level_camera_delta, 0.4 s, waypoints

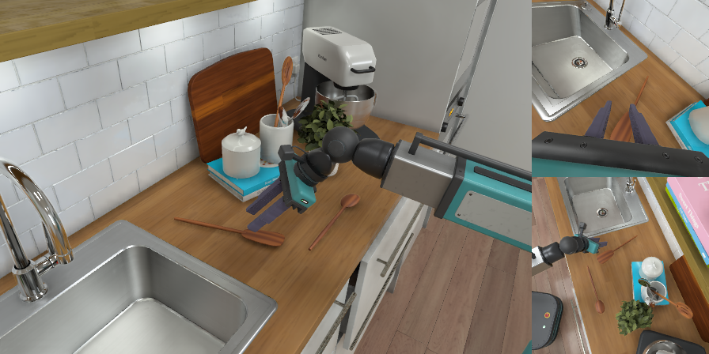R -12 589 731, -64 77 7, -9 -17 98, 41. Camera 692, 1 55 84, 100 -3 0

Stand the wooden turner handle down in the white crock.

R478539561480541514500
